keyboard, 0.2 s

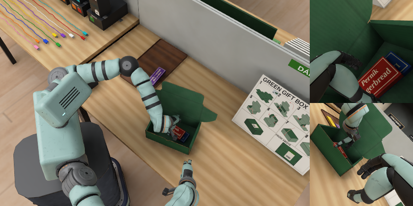R 118 1193 388, 5 97 25, 21 -26 94, 36, tips 13 15 104, 17 63 105, 4 64 105. L 83 1297 650, -1 100 -1, -58 -1 -81, 75, tips 12 5 104, 18 -83 106, 4 -83 105. Base. Camera 1356, -1 85 52, 100 1 0

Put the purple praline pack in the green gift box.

L> a21 r37 w4 k3 e4 j3 x1
